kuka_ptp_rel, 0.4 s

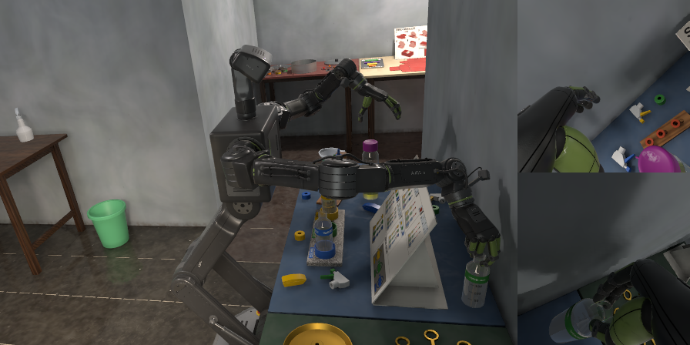R joints 98 32 -109 62 65 -79 91, 655 -332 953, 0 0 -100, 55 -83 0, 19, tips 15 30 124, 24 63 126, 6 64 125, -10 40 59, -21 40 54. L joints 67 67 -32 121 75 -90 32, 450 290 1117, 10 -2 -99, -97 21 -11, 96, tips 15 21 118, 21 -115 119, 4 -115 120, -13 -116 116, -29 -113 96. Torso joints 406. Base. Camera 358 -1289 1642, -22 89 -41, 98 19 -11

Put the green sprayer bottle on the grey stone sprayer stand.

R: PTP_REL {A1 7.41, A2 2.35, A3 0.35, A4 3.76, A5 3.26, A6 -3.07, A7 -5.31}
R: GRIP(3.6)
R: SET_thumb({thumb_x 0.9, thumb_y 3.0, thumb_z -2.0})
R: SET_index({index_x 0.4, index_y -1.2, index_z -0.9})
R: SET_middle({middle_x -0.6, middle_y -1.1, middle_z -1.0})
R: SET_ring({ring_x 0.1, ring_y 1.0, ring_z -1.5})
R: SET_little({little_x -0.4, little_y 1.0, little_z -1.1})
L: PTP_REL {A1 -0.08, A2 0.05, A3 0.01, A4 0.08, A5 -0.02, A6 0.06, A7 0.04}
